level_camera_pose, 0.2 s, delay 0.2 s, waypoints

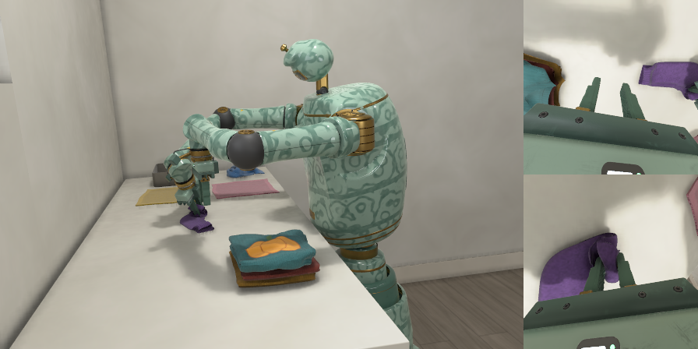R -255 455 1543, 19 89 42, 39 -46 79, 21. L -190 349 1285, 0 100 0, -31 0 95, 35. Base. Camera 1282, -1 22 98, 100 6 0
R436614636519589542539454579021 L453587571500600500469500595035 B500500500

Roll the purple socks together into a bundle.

L453587571500600500468500595034
